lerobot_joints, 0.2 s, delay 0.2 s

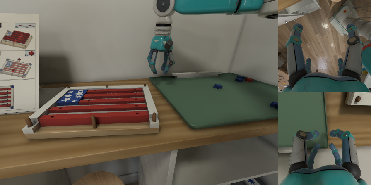R joints 59 74 -53 93 84 -88 19, 495 -429 80, 8 -4 -100, 97 21 7, 42, tips 0 -28 122, 27 0 123, 0 28 123, -28 0 123. L joints 73 69 -42 130 -73 106 -11, 332 249 202, 0 0 -100, 0 -100 0, 126, tips 0 73 123, 73 0 123, 0 -73 123, -73 0 123. Torso joints 434. Base. Head -38 24. Camera 150 -57 201, 72 -56 -41, -62 -79 0
{"right_j1.pos": 59.3, "right_j2.pos": 74.3, "right_j3.pos": -53.5, "right_j4.pos": 92.9, "right_j5.pos": 83.9, "right_j6.pos": -87.8, "right_j7.pos": 18.6, "right_grip.pos": 33, "right_thumb_x.pos": 0.0, "right_thumb_y.pos": -27.7, "right_thumb_z.pos": 122.5, "right_index_x.pos": 27.3, "right_index_y.pos": 0.0, "right_index_z.pos": 122.8, "right_middle_x.pos": 0.0, "right_middle_y.pos": 27.6, "right_middle_z.pos": 122.9, "right_ring_x.pos": -27.9, "right_ring_y.pos": 0.0, "right_ring_z.pos": 122.6, "left_j1.pos": 73.0, "left_j2.pos": 68.9, "left_j3.pos": -42.1, "left_j4.pos": 129.6, "left_j5.pos": -72.9, "left_j6.pos": 105.8, "left_j7.pos": -11.0, "left_grip.pos": 100, "left_thumb_x.pos": 0.0, "left_thumb_y.pos": 72.7, "left_thumb_z.pos": 123.1, "left_index_x.pos": 72.8, "left_index_y.pos": 0.0, "left_index_z.pos": 123.1, "left_middle_x.pos": 0.0, "left_middle_y.pos": -72.8, "left_middle_z.pos": 123.1, "left_ring_x.pos": -72.8, "left_ring_y.pos": 0.0, "left_ring_z.pos": 123.1, "t1.pos": 434.5, "forward.pos": 0.0, "left.pos": 0.0, "turn_left.pos": 0.0, "pan.pos": -38.0, "tilt.pos": 24.1}

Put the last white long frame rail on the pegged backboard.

{"right_j1.pos": 52.0, "right_j2.pos": 84.4, "right_j3.pos": -50.7, "right_j4.pos": 89.9, "right_j5.pos": 85.8, "right_j6.pos": -81.1, "right_j7.pos": 4.0, "right_grip.pos": 33, "right_thumb_x.pos": 0.0, "right_thumb_y.pos": -27.0, "right_thumb_z.pos": 122.5, "right_index_x.pos": 27.5, "right_index_y.pos": 0.0, "right_index_z.pos": 122.4, "right_middle_x.pos": 0.0, "right_middle_y.pos": 27.7, "right_middle_z.pos": 122.9, "right_ring_x.pos": -28.1, "right_ring_y.pos": 0.0, "right_ring_z.pos": 122.6, "left_j1.pos": 73.0, "left_j2.pos": 68.9, "left_j3.pos": -42.0, "left_j4.pos": 129.6, "left_j5.pos": -72.9, "left_j6.pos": 105.9, "left_j7.pos": -11.0, "left_grip.pos": 100, "left_thumb_x.pos": 0.0, "left_thumb_y.pos": 72.7, "left_thumb_z.pos": 123.1, "left_index_x.pos": 72.8, "left_index_y.pos": 0.0, "left_index_z.pos": 123.1, "left_middle_x.pos": 0.0, "left_middle_y.pos": -72.8, "left_middle_z.pos": 123.1, "left_ring_x.pos": -72.8, "left_ring_y.pos": 0.0, "left_ring_z.pos": 123.1, "t1.pos": 434.4, "forward.pos": 0.0, "left.pos": -0.1, "turn_left.pos": 0.0, "pan.pos": -37.9, "tilt.pos": 24.1}
